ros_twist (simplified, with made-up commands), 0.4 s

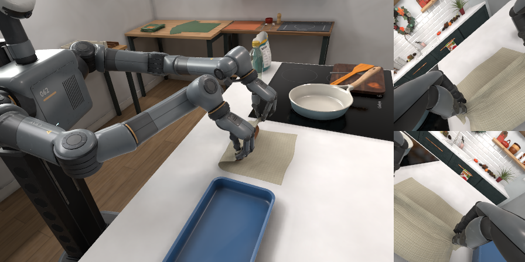R 719 -41 75, -1 1 -100, 96 -28 -2, 0, tips 16 38 125, 24 52 125, 6 51 126, -13 47 121. L 778 157 74, -1 0 -100, -96 29 1, 0, tips 17 -37 125, 24 -51 125, 6 -50 126, -13 -47 121. Base. Camera 772 -669 592, -23 79 -57, 97 21 -10

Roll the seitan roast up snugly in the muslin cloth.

right_twist: {linear: {x: 0.025, y: -0.009, z: -0.016}, angular: {x: 0.00, y: 0.00, z: 0.00}}
right_gripper: {position: 0.030}
right_thumb: {thumb_x: -0.001, thumb_y: -0.072, thumb_z: 0.006}
right_index: {index_x: 0.007, index_y: 0.069, index_z: 0.004}
right_middle: {middle_x: 0.000, middle_y: 0.058, middle_z: 0.001}
right_ring: {ring_x: -0.004, ring_y: 0.051, ring_z: 0.001}
left_twist: {linear: {x: 0.028, y: -0.008, z: -0.017}, angular: {x: 0.00, y: 0.00, z: 0.00}}
left_gripper: {position: 0.029}
left_thumb: {thumb_x: -0.003, thumb_y: 0.070, thumb_z: 0.005}
left_index: {index_x: 0.007, index_y: -0.069, index_z: 0.004}
left_middle: {middle_x: 0.000, middle_y: -0.061, middle_z: 0.004}
left_ring: {ring_x: -0.004, ring_y: -0.054, ring_z: 0.002}
cmd_vel: {linear: {x: 0.000, y: 0.000}, angular: {z: 0.000}}
